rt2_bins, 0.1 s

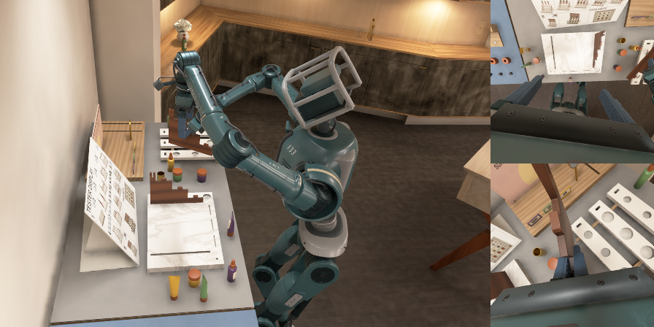R 545 -315 156, 55 -15 -82, -26 -97 0, 8. L 466 82 452, 0 0 -100, 0 -100 0, 110. Base. Camera 231 1292 1188, 2 -82 -58, -99 -10 10

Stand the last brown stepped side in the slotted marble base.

0 127 133 130 128 128 130 255 128 128 128 128 128 128 0 128 128 128
